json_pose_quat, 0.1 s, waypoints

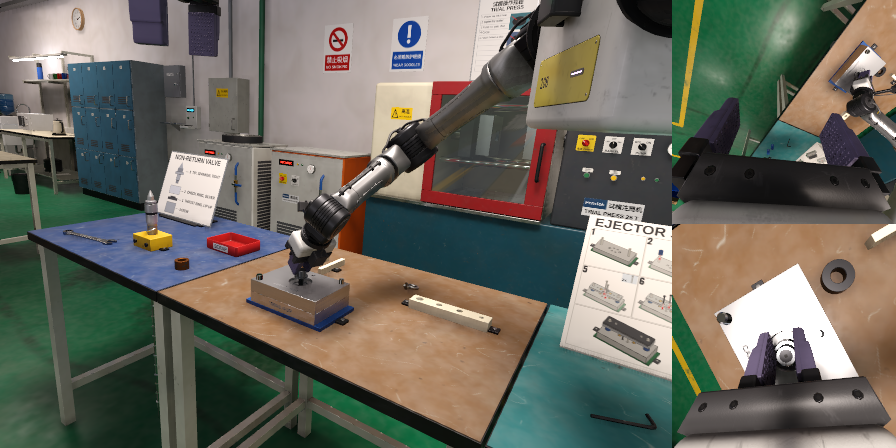R 505 -264 106, 42 -43 -80, -71 -71 1, 23. L 568 133 522, 4 -4 -100, -8 -100 4, 94. Base. Camera 289 629 439, 15 -96 -24, -98 -16 6
{"right": {"position": [0.505, -0.264, 0.106], "rotation": [0.124, 0.878, -0.361, 0.288], "gripper": 0.023}, "left": {"position": [0.568, 0.133, 0.522], "rotation": [0.022, 0.999, -0.041, 0.020], "gripper": 0.094}, "base": [0.000, 0.000, 0.000]}

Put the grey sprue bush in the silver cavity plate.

{"right": {"position": [0.505, -0.263, 0.103], "rotation": [0.122, 0.878, -0.362, 0.289], "gripper": 0.000}, "left": {"position": [0.568, 0.133, 0.521]}}
